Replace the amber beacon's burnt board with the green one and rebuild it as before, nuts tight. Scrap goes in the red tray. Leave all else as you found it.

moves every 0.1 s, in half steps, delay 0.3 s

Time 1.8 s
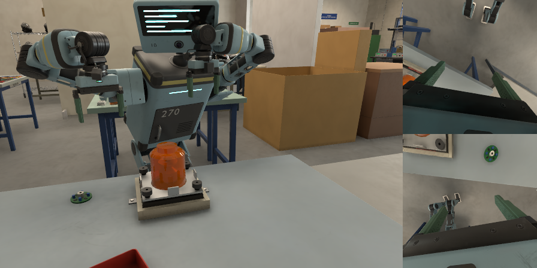C518 R422549449500600500418500442110e356508487 L502541506500600500582500558110e564501550

hold
R500494500 L500494500e501504496
R500482500e501480504 L500482500e501512485
R499468502498500499500e499462508 L497466501498500499500e499508483
R499454502e501450509 L497454501e494494485
R499446502e503444510 L499446502e493484489
R500452500e502446507 L500452500e494478494
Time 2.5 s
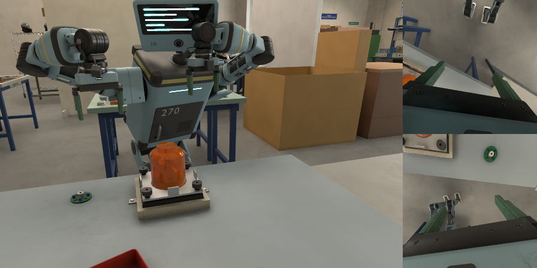C518 R422546449500600500418500442110e356506487 L502539506500600500582500558110e564502549

R500456500e500448506 L500456500e492474497
R500458500e500450506 L498458499e494470500
R500458500e499448508 L497458501498500499500e493470502
R500458500e499448508 L499460502e493470502
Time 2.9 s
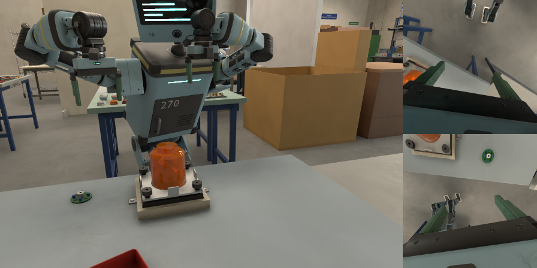C518 R422535450500600499418500442110e356495489 L502528507500600499581500558110e563500546

R500462500e499448508 L500462500e494472504
R500464500e502448507 L501464498e492474504
R501472498e503450505 L503472499502500501500e492478504
R501486498e502458501 L503488497e497490503
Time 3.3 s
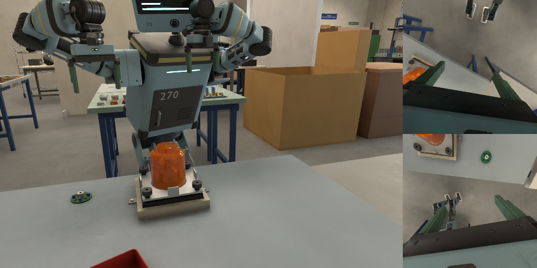C518 R422526450500600499418500442110e357483491 L502518507501600498581501558110e561493546

R501500498502500501500 L501500496502500501500e498504499
L501504498
hold
R500494500
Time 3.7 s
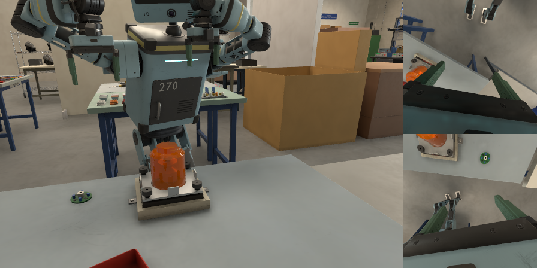C518 R422521449500600499418500442110e357473492 L502514507500600499581500558110e560489547

hold
hold
hold
R496500499501502498500
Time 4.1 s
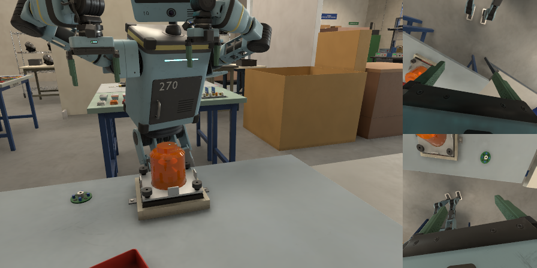C518 R422522449500600500418500442110e357473491 L502514506500600500581500558110e560490547

R491502497499504497500
R487504496499504497500
R487504496499504496500e487512506
R485506495500506494500e482516509
R483508494500506494500e480522508
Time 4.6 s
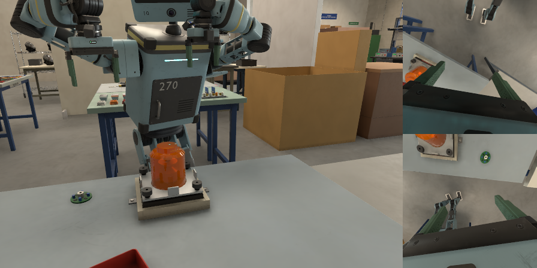C518 R421522449501600500418501443110e356474491 L502514506500600500581500558110e560490547

R481512494500506494500e479528506
R482514492499506491500e479532506
R484516492499508489500e477536507
R485522493501508490500
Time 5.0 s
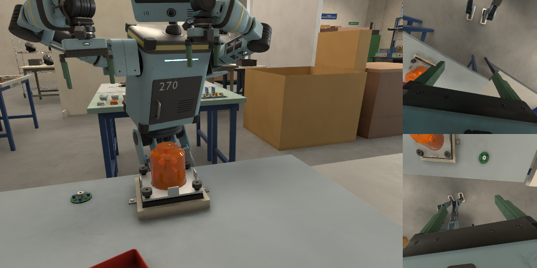C518 R418523448505600500415504447110e353478493 L502514506500600500581500558110e560490547

R490524492501506490500
R494526492501504490500
R501528492502504488500
R507530492502502488500e490554492
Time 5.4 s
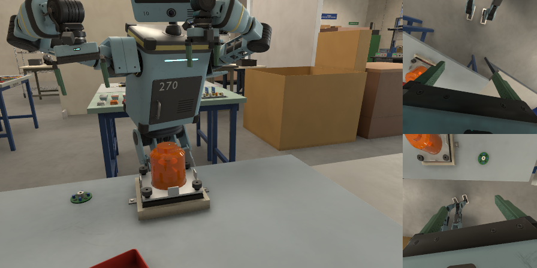C518 R414527446512599499413511451110e348486494 L502514506500600500581500558110e560490547

R515530494502502488500e494562487
R525532496503500486500e502560482
R533530496504498487500e507554479
R542528500504498489500e511550474
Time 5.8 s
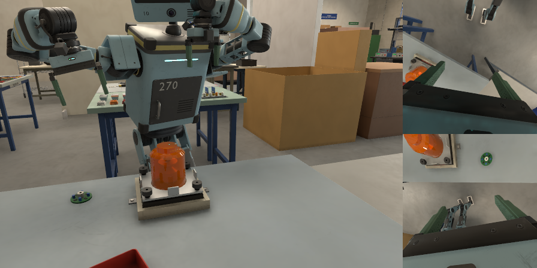C518 R414533444521598501413519454110e345496493 L502514506500600500581500558110e560490547

R550526502506496489500e518550472
R555520506508494490500e524542466
R558518509509496492500e528534467
R565514514509496492500e533530465
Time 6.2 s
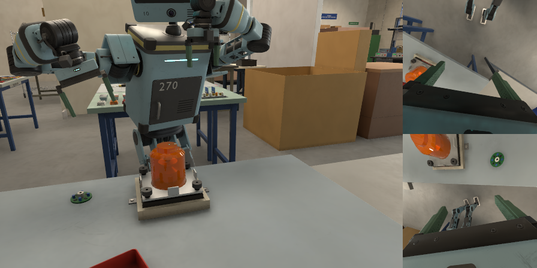C518 R421540444530595504416528454110e346508488 L502514506500600500581500558110e560490547

R568510517508494494500e535522465
R567504521508494496500e537514466
R566500522509494499500e542506464
R564500524508492501500e544500464
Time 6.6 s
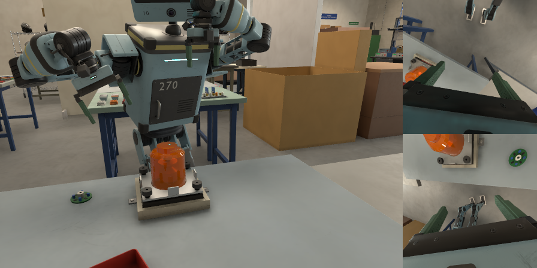C518 R433544446536593511420537453110e353516481 L502514506500600500581500558110e560490547

R562494523506492502500e546492465
R559490524503494505500e545484467
R555492525502494507500e549480468
R549488523499494508500e548474472
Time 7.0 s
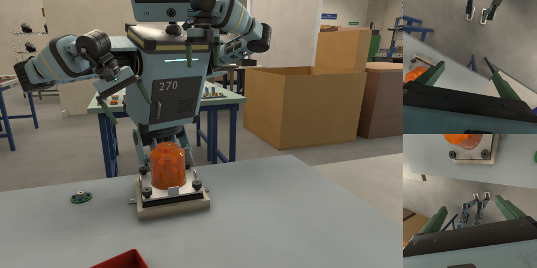C518 R448545450536592518422540451110e362518473 L502514506500600500581500558110e560490547

R544488521499494510500e546468476
R539490522498494512500e543464479
R534488518496496511500e539458484
R528488516494498513500e536458487
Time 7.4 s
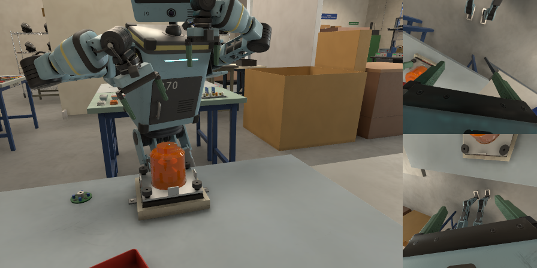C518 R460543456530593521423537448110e373514467 L502514506500600500581500558110e560489547

R523486512492500512500e535456491
R520488511491500514500e532454494
R515486507491500514500e528454497
R511490506492502512500e523460499
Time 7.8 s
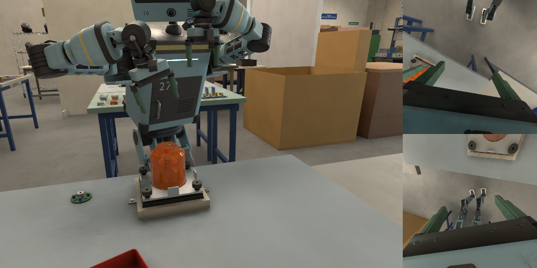C518 R467540460521596519421528445110e382505463 L502514506500600500581500558110e560489547

R508488503490502511500e523460501
R504488501490502511500e520460503
R502490501490504509500e517464506 Le500500500
R503490499493504508500e515470505
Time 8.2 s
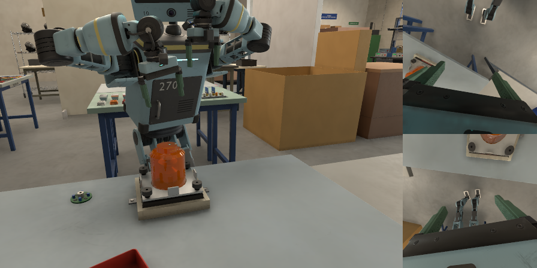C518 R470538462512599512419516444110e388496462 L502514506500600500581500558110e560489547

R501492498493504508500e513470506
R499490497494504506500e506476506
R498492499494502504500e506478506
R498496499496502505500
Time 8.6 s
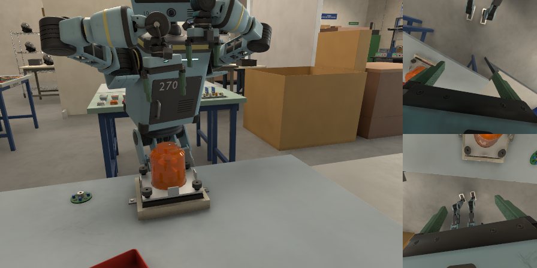C518 R471536462504600505416507445110e392488463 L502514506500600500581500558110e560490547

hold
hold
hold
R501498498498500499500
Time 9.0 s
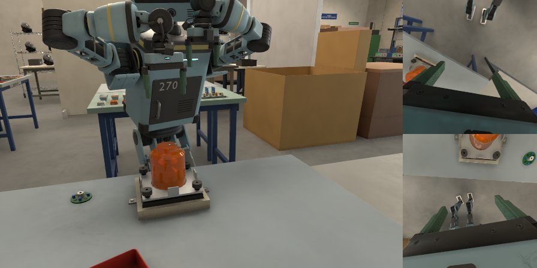C518 R471534461501600501415501447110e394483465 L502514506500600500581500558110e560489547

hold
R500500500
B501499499
B506496494
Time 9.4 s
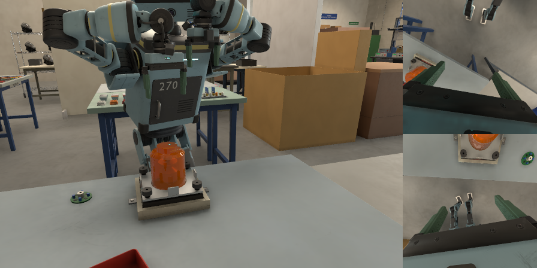C518 R471534461500600500415500447110e394483464 L502514506500600500581500558110e560489547

B515489486
R499502496 B524482477
R499504491502500501500 B532475470
B538470464
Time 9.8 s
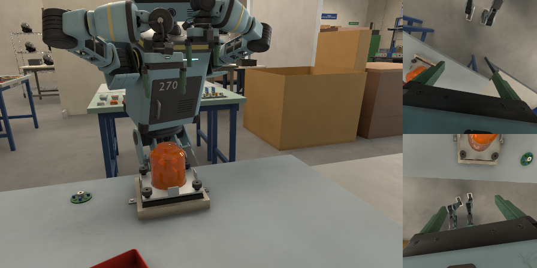C518 R470533461500600499415500448110e393483464 L502514506500600500582500557110e560489545

B542467459
B544465456
B546463455
B545464456
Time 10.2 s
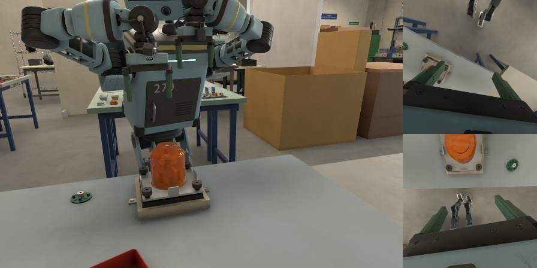C518 R458534443500600500411500455110e382483453 L494514485500600500586500550110e555489520

B542467459
B537471463
B531476469
B523482477
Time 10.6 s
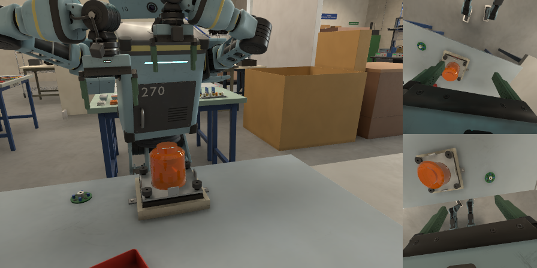C518 R437534419500600500405500468110e363483440 L478514456500600500592500538110e543489483

B515489486
B506495494
hold
hold
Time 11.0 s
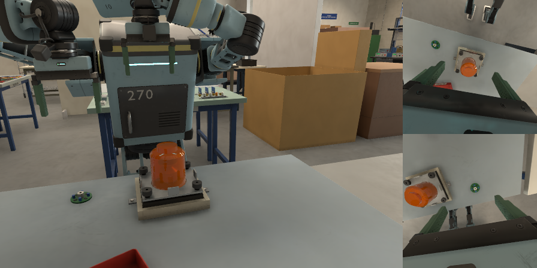C518 R420534404500600500403500477110e348483432 L464514437500600500596500529110e532489458

hold
hold
hold
hold
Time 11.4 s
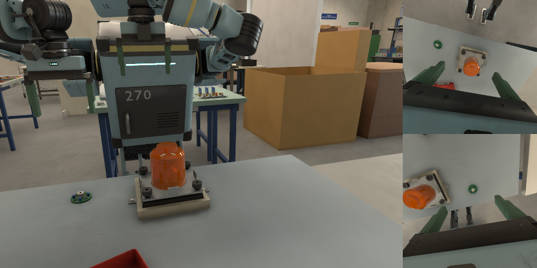C518 R418533403500600500402500478110e347483431 L463514436500600500596500528110e530489455

hold
R507506504500506500460 L502480501e501474509
R515516507500512500460 L506464494500504500460e505456516
R526528515500524500460 L520476479500512500460e514456520
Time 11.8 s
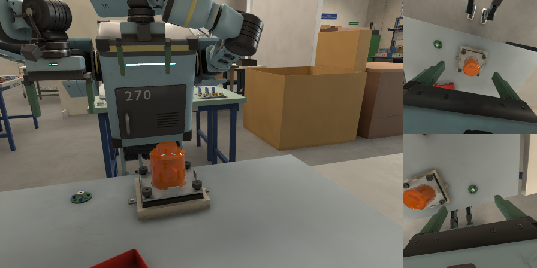C518 R418534403500600500402500478110e347483431 L462514435500600500596500528110e530489455

R540542524500536500460 L536506463500520500460e530472518
R552550528500544500462 L553542448500528500460e544488519
R557554532500548500500 L566572436500536500460e549512512
R559558533500550500500 L570588431500540500474
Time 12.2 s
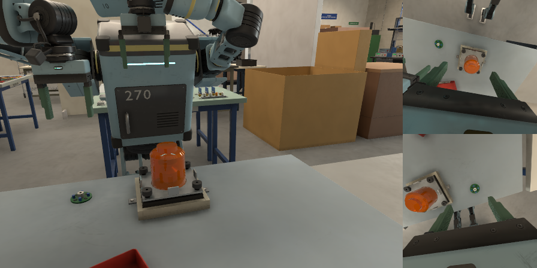C518 R421537405500600500401500487074e349483430 L464510434500600500597500524092e532483458

R557558532501550498500 L570588431500540500500
R557556532501550498500e558496479 L567588432500540500500
R558558534500552500500e562498479 L564596435500538500500
R558556534500552500500e568504479 L555604445498532499500
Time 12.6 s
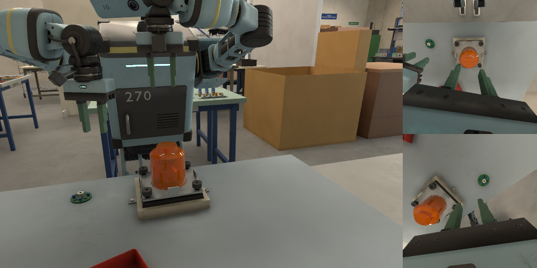C518 R433549411499600500402499522036e358484425 L477523421500600500600500500037e541486460

R556560534500550500500 L547618455498526499500
R552550528498544499500 L532618469498518499500
R546544526501540498500 L520618479498512499500
R532532519501530498500 L508596490
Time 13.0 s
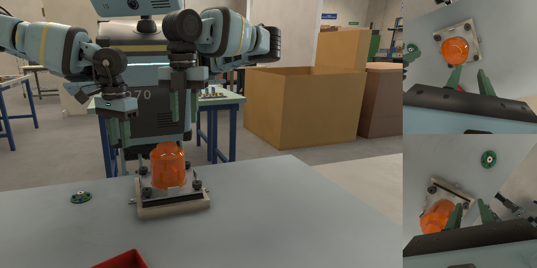C518 R445561419499600500418499557036e372485420 L492544408500600501596500473037e547499459

R519520513500518500500 L501564496499502502500
L500530500
L499510502500500500500
R500500500
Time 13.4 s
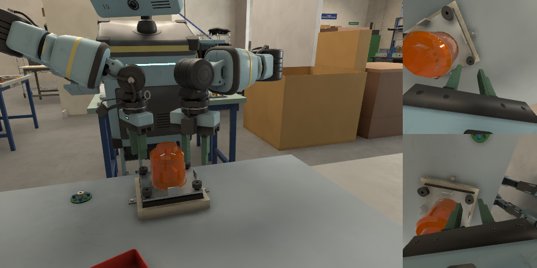C518 R455571424499600500438500578036e384487418 L497568403500600500593500463037e549512459

hold
L500500500
hold
hold
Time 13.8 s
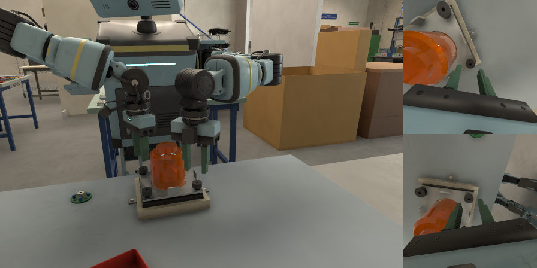C518 R456572425499600500440500580036e385488418 L497572403500600500593500463037e549514459

R501510498 L502510501
R501520496 L502522501
R501532498 L503536499
R501538498 L503540499
R500536500 L500536500
R500526500 L500524500
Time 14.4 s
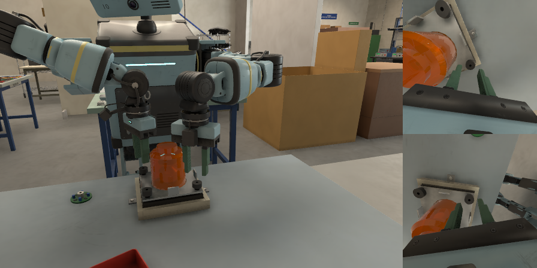C518 R456574425499600500440500580036e386489417 L497574403500600500593500463037e549515459

R500512500 L500512500
R500504500501502498464 L500504500500500500463
L500500500
R500500500500500500500
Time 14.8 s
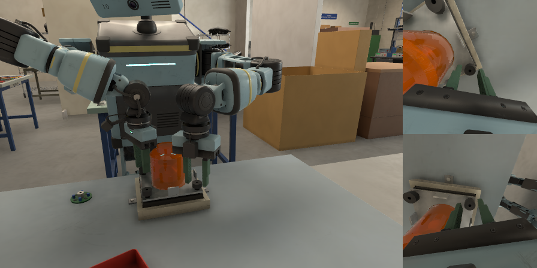C518 R456581424499600500440500580036e387493416 L497581403500600500593500463037e549519459

hold
R500500500500494500500e506494502 L500500500500494500500
R500500500500468500500e504496501 L500500500500468500500
R500500500500438500500 L500500500500438500500
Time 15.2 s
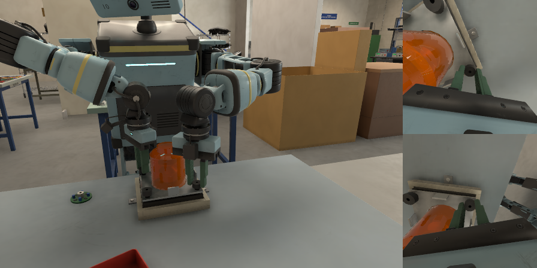C518 R456582424500600500440500580023e387494416 L497582403500600500593500463025e549519459

R500500500500412500500 L500500500500412500500
R500500500500394500500e496506499 L500500500500394500500
R500500500501386498500 L500500500500388500500
R500500500501384498500 L500500500500384500500
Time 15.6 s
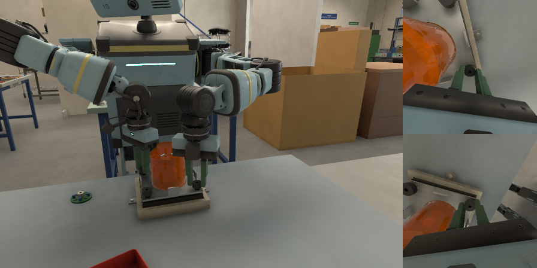C518 R456582424500600500423500564023e387494416 L497582403500600500599500486025e549519459

R499500502501386498500e496506499 L500500500500384500500e501498498
R499500502499386497500 L500500500499384502500
R499500502499386497500 L498500499499386502500
R499500502501386498500e498506499 L498500499499388502500
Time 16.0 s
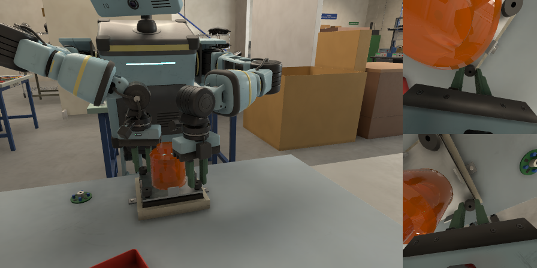C518 R456582424499600500401499488023e386496415 L497582403500600500578500562025e549520459

R497500501500384500500 L498500499499386502500
R498500499500386500500 L498500499499386502500
R498500499500386500500e498506499 L498500499499386502500
R498500499500386500500 L498500499500386500500
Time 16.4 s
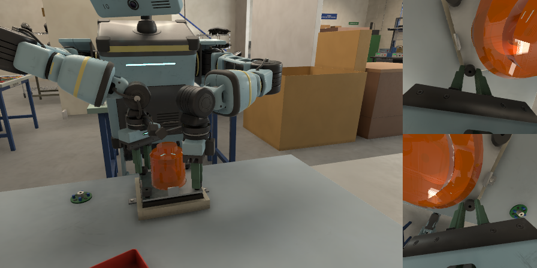C518 R456582424500600500435500424023e386497415 L497582403500600500515500599025e549520459

R498500499500384500500e494500500 L499500497500384500500
R498498499501384498500 L499500497499384502500
R498498499500386500500 L499500497499386502500
R500500500500386500500e498502499 L501500498500384500500
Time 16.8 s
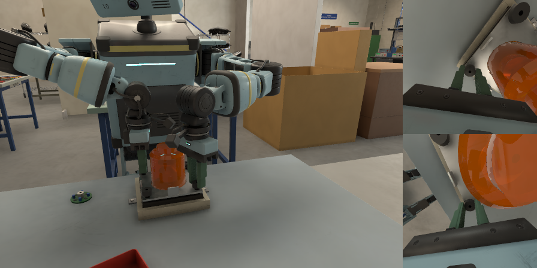C518 R456582425500600500525500403023e385499415 L497582403500600500428500569025e549521459

R500500500500386500500 L501500498501384503500
R500500500500384500500 L501500498501384503500e502500501
R500498500500384500500 L501500498499384502500
R500498500501386498500e500502500 L501500498500386500500
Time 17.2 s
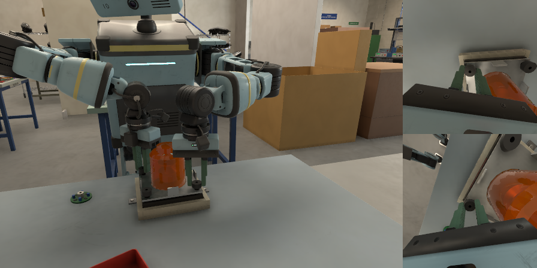C518 R456582425500600500584500446023e385500415 L497582403500600500400500502025e548522459

R500498500501384498500 L501500498500384500500
R502500501501386498500e500502500 L503500499500386500500
R502500501501388498500 L502500501500388500500
R502500501501398498500 L502500501499398502500
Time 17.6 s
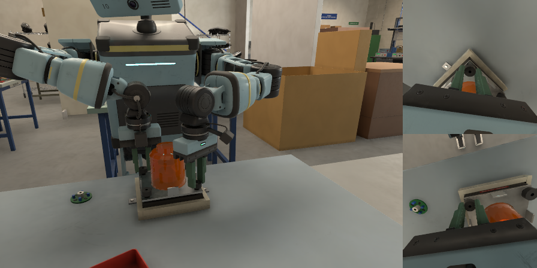C518 R456582425499600500592501538023e384501415 L497582403500600500442500419025e548523459

R502498501501418498500e500504500 L502500501499418502500
R502500501501452498500 L502500501500452500500
R502500501501482498500
L502500501500496500500
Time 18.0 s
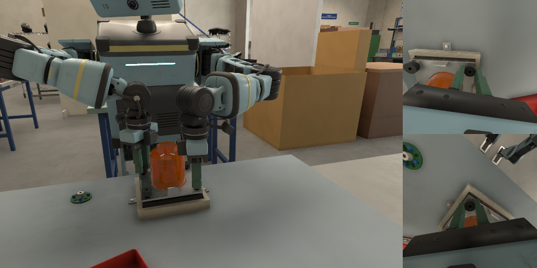C518 R456582424499600500535500594023e384502415 L497582403500600500519500402025e548524460

hold
hold
hold
hold
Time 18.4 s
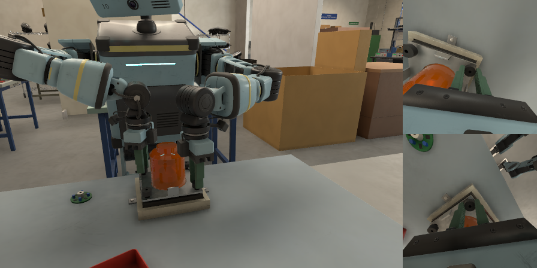C518 R456582424499600500515501599023e384501415 L497582403500600500540500408025e549525460

R502500501501500498510 L502500501500500500510
L502500501500500500509
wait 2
R500500500500514500500 L498500499500516500500
R500500500500544500500 L498500499500544500500
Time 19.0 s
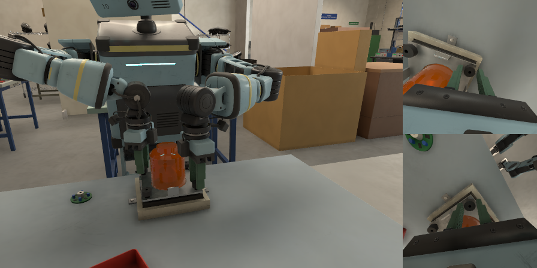C518 R456582424500600500515500599033e384502415 L497582403500600500540500408034e549525460

R500500500500574500500e502494501 L500500500500574500500
R500500500502596501500 L500500500500598500500
R500498500502608501500e502494501 L500500500498610499500
R498500499499614502500 L500500500498614499500
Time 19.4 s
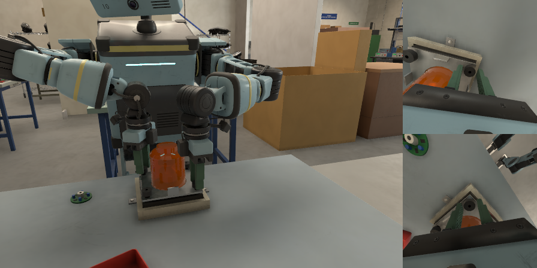C518 R456582424500600500529500596033e384502415 L497582403500600500526500403034e549525460

R500500500499614502500e504494501 L500498500499614497500
R500500500500616500500 L500498500500614500500
R500500500500616500500e502494501 L500500500500616500500
R500502500500614500500 L500504500500614500500
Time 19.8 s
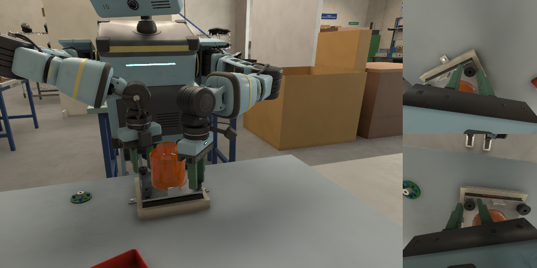C518 R456581424500600500587500549033e384501415 L497582403500600500451500413034e549524460

R500500500500614500500e504494501 L500500500498614499500
R500498500500616500500 L500498500498616499500
R500500500502614501500e504492501 L500500500500614500500
R500502500502614501500 L500502500500614500500
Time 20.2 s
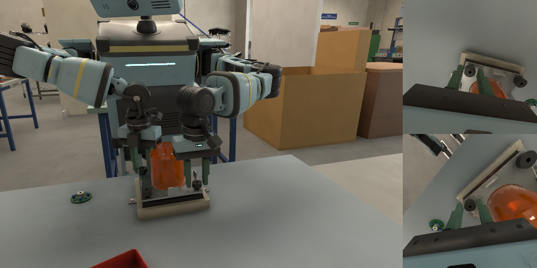C518 R456582425500600500594500466033e385500415 L497582403500600500402500480034e549523459

R500498500499614502500 L500498500500614500500
R500498500499614502500e504492501 L500498500500614500500
R500500500500614500500 L500500500500614500500
R500500500500614500500e504492501 L500500500498614499500
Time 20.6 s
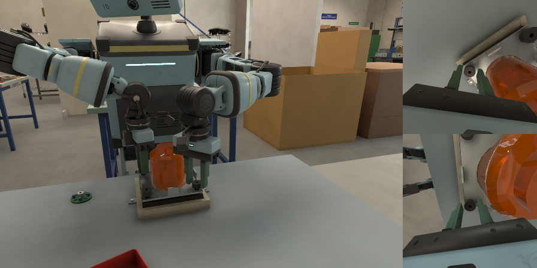C518 R456582424500600500545500411033e385498415 L497582403500600500415500552034e549522459

R500500500502616501500 L500502500498616499500
R500500500500614500500e499490502 L502500501500614500500
R500500500500614500500 L500500500500614500500
R500500500500614500500e506492502 L498500499500614500500
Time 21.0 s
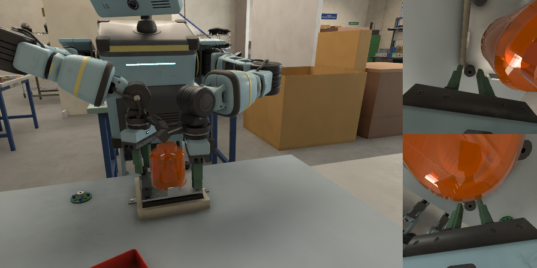C518 R456581424500600499463499407033e386497415 L497582403500600500483500598034e549521459

R499502502502614501500 L500504500501614498500
R500500500500614500500e506492502 L500498500498614499500
R500498500500614500500 L500496500500614500500
R500500500500608500500e501486503 L502500501500608500500
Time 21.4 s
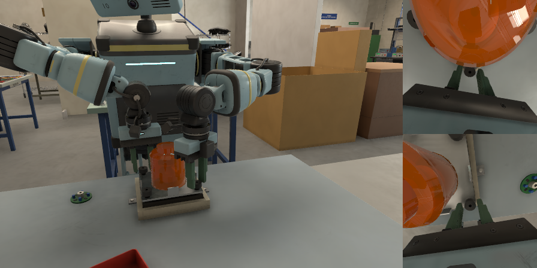C518 R456582424500600500403500478033e386496416 L497582403500600500571500570034e549520459

R498500499500594500500 L500502500500594500500
R500500500500570500467 L500500500500570500467
R500500500500536500500 L500498500500536500500
hold
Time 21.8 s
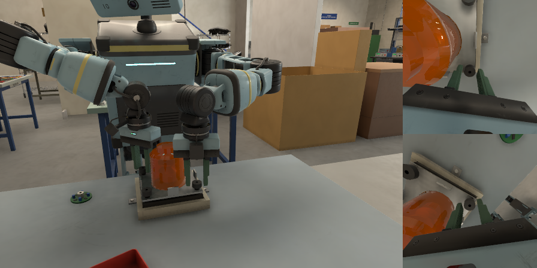C518 R456581425500600500418500557033e387494416 L497582403500600500600500494034e549519459

hold
R500500500500488500500 L500500500500488500500
R500500500500460500500 L500500500500460500500e500492500
R500500500500428500500 L500500500500428500500
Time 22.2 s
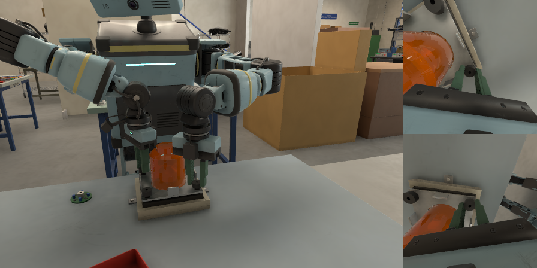C518 R456581424500600500440500580023e387493416 L497582403500600500593500463024e549519459

R500500500500406500500e496504499 L500500500500406500500
R500500500500392500500 L500500500500390500500
R500500500500386500500 L500500500500386500500
R500500500500384500500e496504499 L500500500500386500500
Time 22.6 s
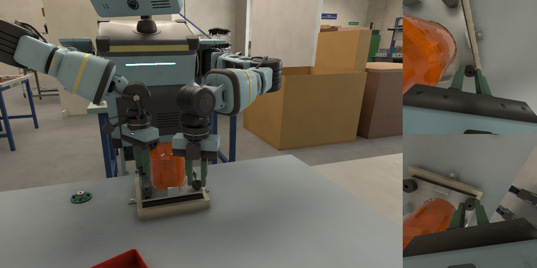C518 R456581424500600500420500560023e387494416 L497582403500600500600500491024e549518459

R500500500500386500500 L500500500502386501500
R500500500501386498500 L500500500502384501500
R500500500501384498500e496506499 L500500500500384500500
R500500500501384498500 L500500500500386500500
